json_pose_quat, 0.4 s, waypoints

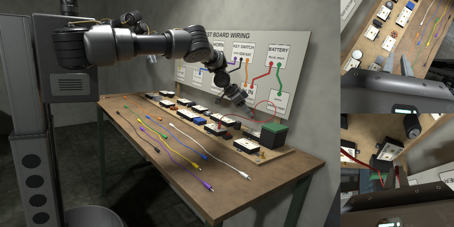R 781 -197 114, 59 -38 -71, 54 84 0, 11. L 469 345 278, 25 -46 -85, -87 -50 1, 20. Base. Camera 102 -934 415, 34 88 -33, 94 -34 6
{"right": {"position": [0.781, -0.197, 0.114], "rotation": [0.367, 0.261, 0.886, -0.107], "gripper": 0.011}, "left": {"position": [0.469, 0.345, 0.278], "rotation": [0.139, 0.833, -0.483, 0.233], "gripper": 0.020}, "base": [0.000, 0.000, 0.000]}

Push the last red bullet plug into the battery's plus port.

{"right": {"position": [0.788, -0.205, 0.084], "rotation": [0.374, 0.256, 0.885, -0.108], "gripper": 0.000}, "left": {"gripper": 0.019}}
